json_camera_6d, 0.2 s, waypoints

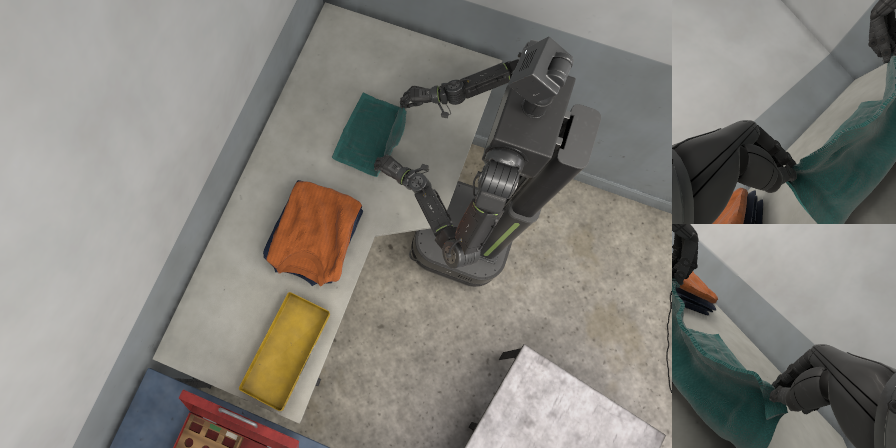R 263 -455 2114, -52 20 83, -85 -21 -49, 0, tips 16 35 105, 19 47 107, 7 45 106, -10 38 102, -23 39 92. L 167 -228 2050, -40 -11 91, 65 66 37, 0, tips 13 -34 104, 18 -42 106, 3 -40 106, -11 -39 102, -23 -40 92. Base. Camera 2825, -3 -28 -96
{"right": {"position": [0.263, -0.455, 2.114], "rotation": [-0.073, 0.958, -0.278, -0.849, -0.206, -0.487], "gripper": 0.000, "thumb": [0.016, 0.035, 0.105], "index": [0.019, 0.047, 0.107], "middle": [0.007, 0.045, 0.106], "ring": [-0.010, 0.038, 0.102], "little": [-0.023, 0.039, 0.092]}, "left": {"position": [0.167, -0.228, 2.050], "rotation": [0.639, -0.744, 0.195, 0.655, 0.660, 0.370], "gripper": 0.000, "thumb": [0.013, -0.034, 0.104], "index": [0.018, -0.042, 0.106], "middle": [0.003, -0.040, 0.106], "ring": [-0.011, -0.039, 0.102], "little": [-0.023, -0.040, 0.092]}, "base": [0.000, 0.000, 0.000]}

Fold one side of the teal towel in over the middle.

{"right": {"position": [0.289, -0.439, 2.129], "rotation": [-0.073, 0.958, -0.276, -0.877, -0.193, -0.440], "gripper": 0.000, "thumb": [0.019, 0.075, 0.078], "index": [0.015, 0.018, 0.092], "middle": [0.004, 0.033, 0.099], "ring": [-0.010, 0.038, 0.102], "little": [-0.023, 0.039, 0.092]}, "left": {"position": [0.193, -0.213, 2.065], "rotation": [0.639, -0.744, 0.196, 0.678, 0.665, 0.312], "gripper": 0.000, "thumb": [0.019, -0.072, 0.078], "index": [0.015, -0.018, 0.091], "middle": [0.005, -0.027, 0.098], "ring": [-0.011, -0.039, 0.102], "little": [-0.023, -0.040, 0.092]}, "base": [0.000, 0.000, 0.000]}
